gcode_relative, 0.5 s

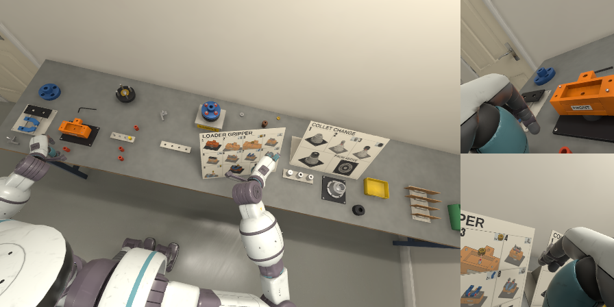R 568 -517 247, 30 -17 -94, 81 -48 35, 119, tips 21 -14 152, 30 130 154, 6 130 155. L 471 496 90, 20 20 -96, -70 -65 -28, 21, tips 21 -29 153, 23 -86 155, 8 -54 93. Base. Camera 231 -329 1169, 37 -3 -93, 20 -97 11

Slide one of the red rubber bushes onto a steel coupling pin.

T2 G91 G1 X9.5 Y-4.7 Z-16.6 A0.0 B0.0 C0.0 S21.1
